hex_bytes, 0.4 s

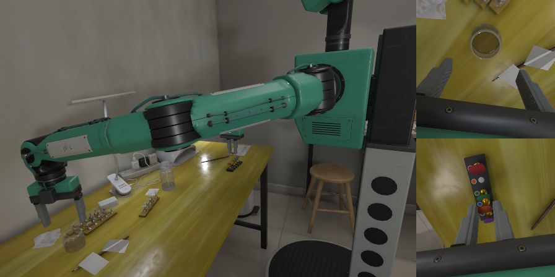R 96 398 1071, 1 100 0, -84 1 55, 20. L -434 372 542, 1 100 -1, 100 -1 9, 88. Base. Camera 1234, -2 29 96, 100 7 0

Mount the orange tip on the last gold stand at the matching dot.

8FD7D694A80180C7C1FFF8017FF7FF800800800333800800800
